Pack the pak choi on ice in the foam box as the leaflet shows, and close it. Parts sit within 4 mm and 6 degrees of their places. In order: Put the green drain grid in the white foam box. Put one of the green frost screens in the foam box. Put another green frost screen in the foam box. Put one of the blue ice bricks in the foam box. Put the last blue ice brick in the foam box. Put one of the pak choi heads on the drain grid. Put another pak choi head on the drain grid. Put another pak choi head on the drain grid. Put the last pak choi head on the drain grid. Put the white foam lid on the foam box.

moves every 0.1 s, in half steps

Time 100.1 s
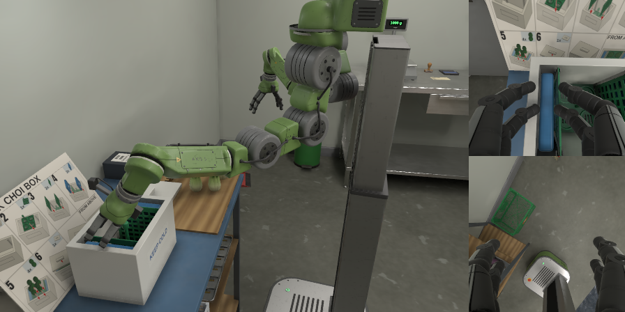C526 R536642682493599514593501537126t518426647i518574647m482574647r482426647e573602608 L415640435445583511519499598032t518524647i518476647m482479646r482521646e513599472

L503470522496500499500m500489500
L505474550495502496500m500497500
L508482578492504493500m500502500
L510488598488504492500
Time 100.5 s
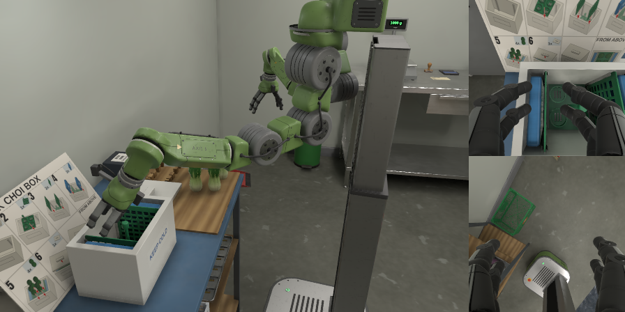C526 R536641682494599514593501537126t518426647i518574647m482574647r482426647e573602607 L416635444447584509520503598042t518529647i518471647m482470646r482528646e514598477

L513494609487504489500
L516498612489506490500
L519502611489506490500
L521506610489506490500
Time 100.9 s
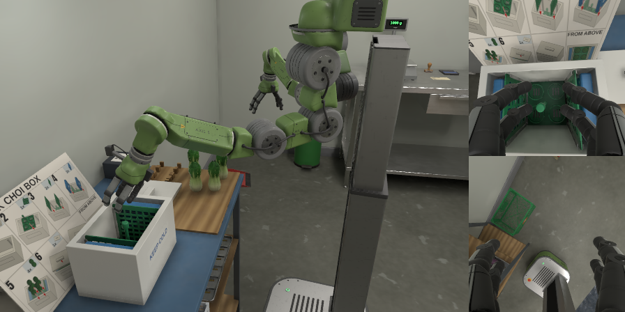C526 R536642682494599514593501537126t518426647i518574647m482574647r482426647e573602607 L419635467453588502524511597042t518529647i518471647m482471646r482529646e519599488

L524506609489506490500
L526506607487506489500
L529508606487506489500
L531508607489506490500
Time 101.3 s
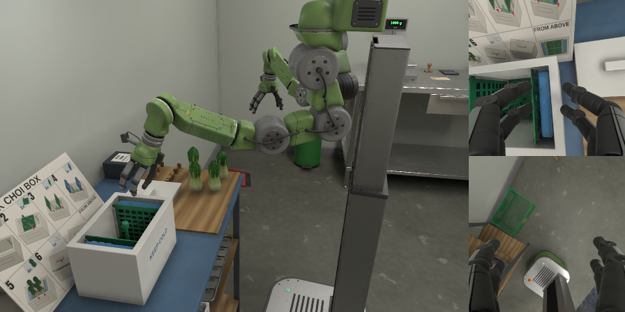C526 R536642682494599514593501537126t518426647i518574647m482574647r482426647e573602607 L424636490459591495529518594042t518529647i518471647m482471646r482529646e524599497

L535510606489504490500
L538510605489504490500
L540512603489506490500
L541510601489506490500
